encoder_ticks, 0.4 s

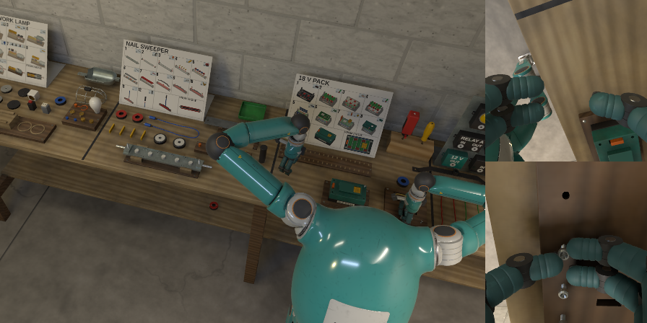R joints 84 75 -67 139 -94 84 -101, 335 -198 20, 0 0 -100, 100 6 0, 2, tips 0 -11 129, 12 9 131, -12 7 130. L joints 135 99 -100 132 -66 86 36, 343 282 173, 0 0 -100, 93 -37 0, 33, tips 0 26 129, 12 -24 131, -12 -24 131. Torso joints 438. Base. Camera -786 299 1485, 64 10 -76, 22 -97 6
3007,2907,1283,3624,976,3007,901,2,0,-11,129,12,9,131,-12,7,130,3586,3175,914,3555,1292,3030,2457,33,0,26,129,12,-24,131,-12,-24,131,438,0,0,2048

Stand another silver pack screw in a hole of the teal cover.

3036,2918,1308,3627,1025,3026,898,0,0,-11,129,12,7,130,-12,7,130,3586,3175,914,3555,1292,3030,2457,34,0,26,129,12,-24,131,-12,-24,131,438,0,0,2048
